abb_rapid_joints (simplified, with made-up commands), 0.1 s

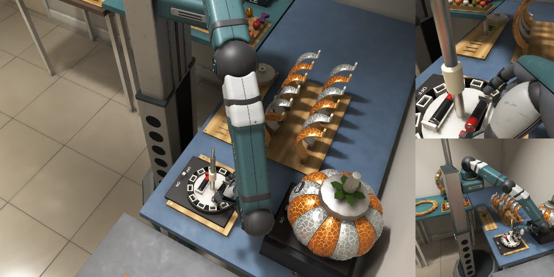R joints 56 104 33 94 -125, 256 -360 50, -64 7 -77, 12 99 -2, 43, tips 15 7 124, 15 87 125, 6 43 74. Torso joints 935. Base. Camera 419 -864 978, -23 56 -79, 92 38 0
MoveAbsJ [56.3,104.4,33.2,93.7,-125.0], v10, fine, tool0;
g_MoveTo 43.1;
Set_thumb [15.3,7.3,124.4];
Set_index [15.4,87.3,125.0];
Set_middle [6.3,43.5,74.0];
Set_torso [935.5];
Set_base [0.0,0.0,0.0];

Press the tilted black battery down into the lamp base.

MoveAbsJ [56.4,103.2,35.2,92.3,-125.4], v80, fine, tool0;
g_MoveTo 42.6;
Set_thumb [15.2,7.4,124.4];
Set_index [15.4,87.1,124.9];
Set_middle [6.3,43.5,74.2];
